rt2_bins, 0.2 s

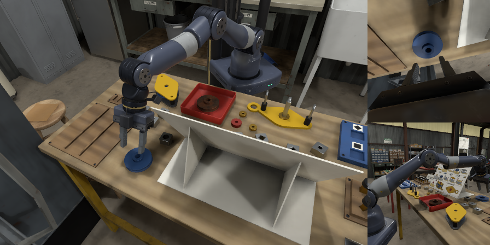R 436 -642 76, 27 -30 -91, 73 69 -1, 54. Camera 916 -630 607, -67 22 -70, 36 93 -6

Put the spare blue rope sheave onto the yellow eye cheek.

0 130 130 117 128 128 128 130
